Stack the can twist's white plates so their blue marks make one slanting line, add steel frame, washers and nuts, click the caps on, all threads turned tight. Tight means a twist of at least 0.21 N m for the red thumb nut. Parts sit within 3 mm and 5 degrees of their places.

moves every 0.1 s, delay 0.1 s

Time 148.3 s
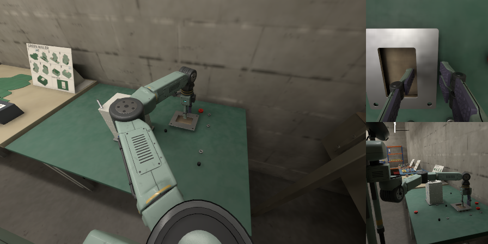C545 R507632405500600501530499596046e460568327

R500500500
hold
R500501500500500500460
R500501500500500500460
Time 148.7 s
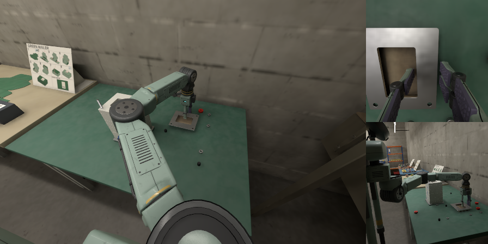C545 R507632405500600501530499596046e460568327

R500500500500500500460
R500500500500500500461
hold
hold
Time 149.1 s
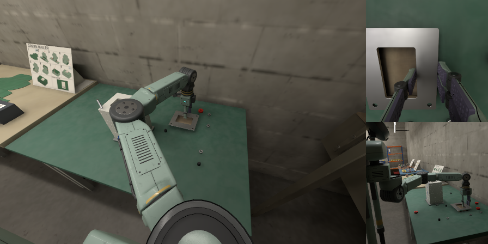C545 R507633405500600501529499596036e460568327

hold
hold
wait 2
R500495500
R500489500
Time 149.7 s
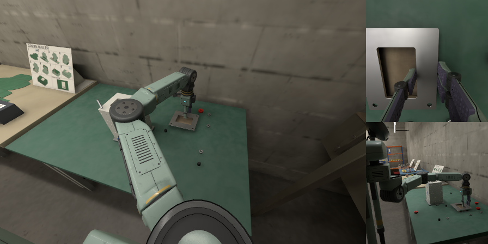C545 R507633405500600501530499596035e460568327

R498474499
R495461497
R491446496
R488440496
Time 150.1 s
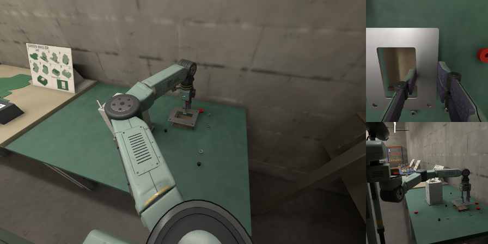C545 R506621404500600501530499595035e459563326

R486435495
R486437494
R485437495
R483439494
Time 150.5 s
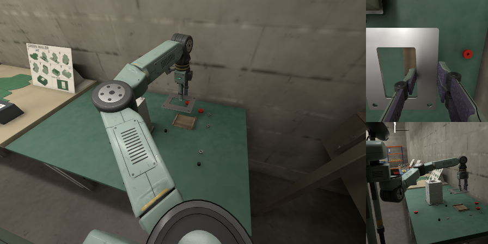C545 R500595402500600501530499595035e458551322

R478446492
R473454490
R466462488
R460471486
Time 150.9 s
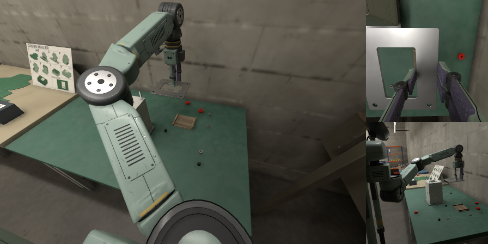C545 R490573398500600501530499595035e459540318

R453480484
R447488482500500501500
R444494480
R441498479
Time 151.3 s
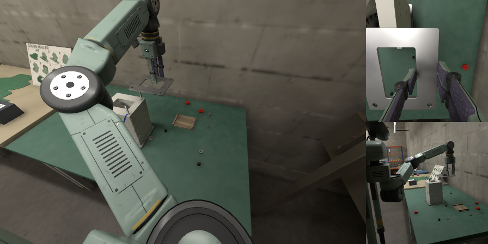C545 R469566392500600503530498595035e450536309

R442500479
R442501480
R453502483
R467505488
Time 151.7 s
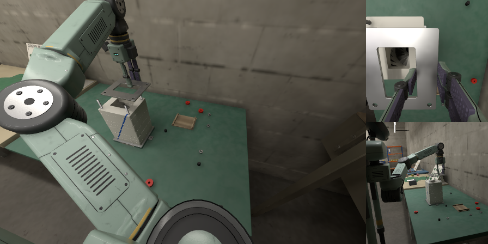C545 R445567383500600502530498595035e440537298

R484506494e494507496
R494505498
hold
hold
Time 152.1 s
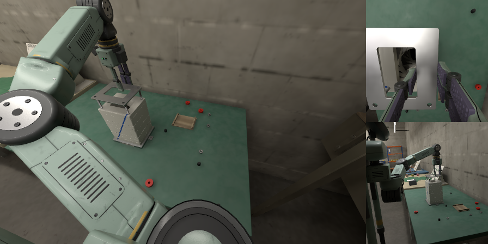C545 R438570381500600502530498595035e436540295

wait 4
R500498498
hold
hold
R500498500498500500500
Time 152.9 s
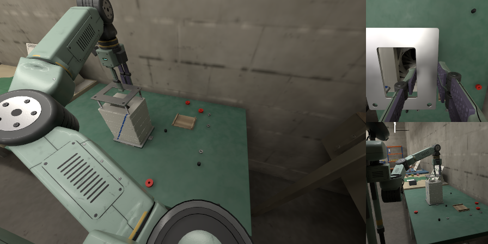C545 R438570381500600502530498595035e436540295

hold
hold
R500499500
hold
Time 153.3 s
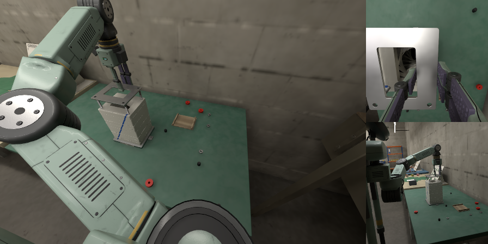C545 R438570381500600501530499595035e437540295

R501501500
R501503500
R501505500
R500505500499499500500
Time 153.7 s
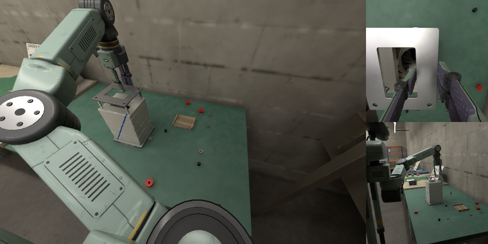C545 R439571381500600501530499595035e436541295

R500503500
R500502500499500500500
hold
hold
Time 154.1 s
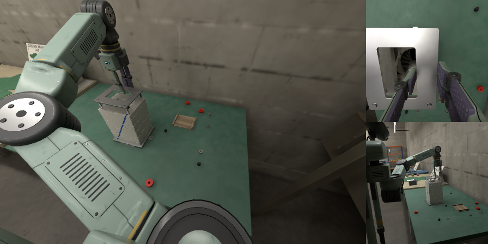C545 R439573381500600501529499596035e436542295

hold
R500499499
R500501499
R500504499
R501507500
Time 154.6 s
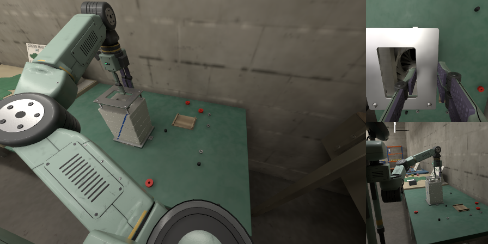C545 R439574381500600501529499596035e435542295

R501510500
R500512500
R500512500
R500511499
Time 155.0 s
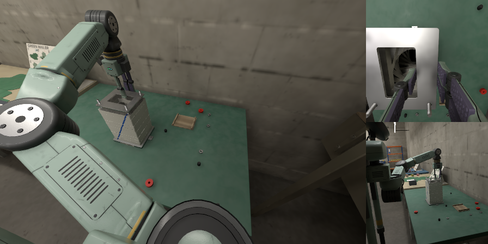C545 R439579381500600501529499596035e434544295

R500508499
R499505500
R500503500
R500505500500500500510
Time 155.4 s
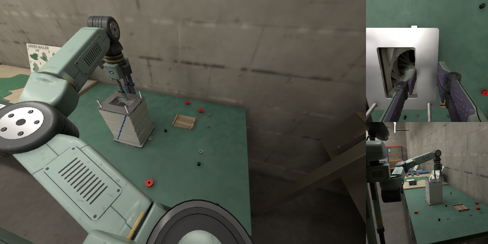C545 R439582381500600501529499596035e433546294

R500505500500500500509
R500505500500500500500
hold
hold
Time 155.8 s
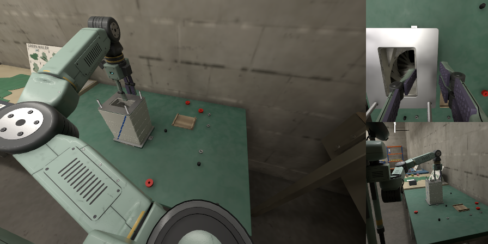C545 R439582381500600501529499596044e433546294

hold
R500498500
R500492500
R500480500
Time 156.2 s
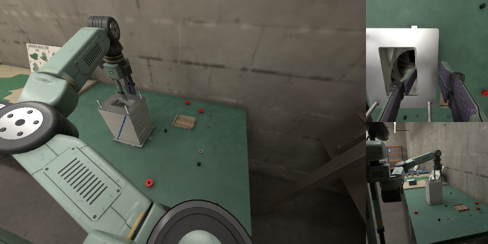C545 R439582381500600501529499596044e433546294

R502471499
R510470495
R522476490500500500486
R536485483
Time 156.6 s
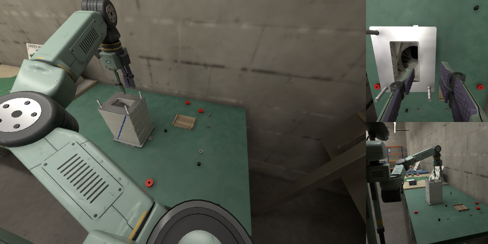C545 R442571380500600501529499596044e436541295

R547494478
R552501476499499500500
R551507476
R550515476499499499500
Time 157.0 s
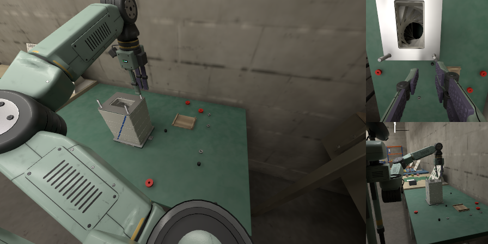C545 R461569371499600501528499596030e435537290

R547520478
R545526479
R544532480e496510503
R541537481500499499500e496513505
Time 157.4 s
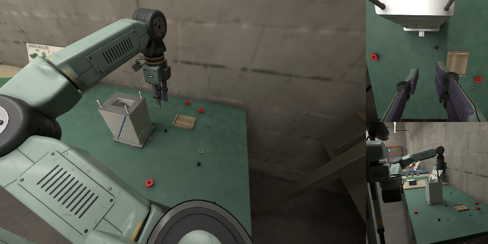C545 R481578361499600501528500596030e433537287

R540541482
R540544482499499499500
R539544482
R539544482
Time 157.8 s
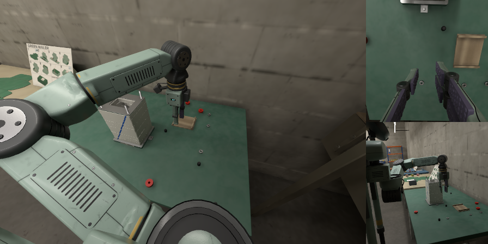C545 R498595353499600500527500596030e433542290

R538543482
R539544482500499499500
R537543482e511515524
R534542484
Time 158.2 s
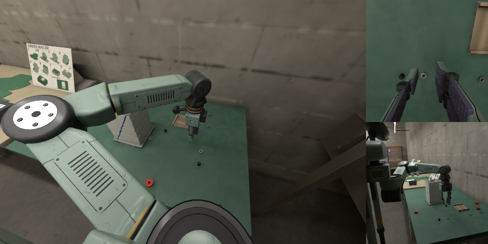C545 R514614346499600500526500597030e436545298

R527538488
R516528492
R506517496
hold
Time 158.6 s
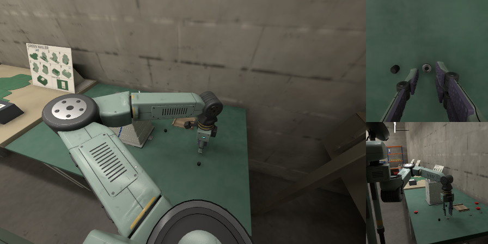C545 R523628341499600500526500597030e441551307

R500502501
hold
R500500500
hold
R500502500
R499506500
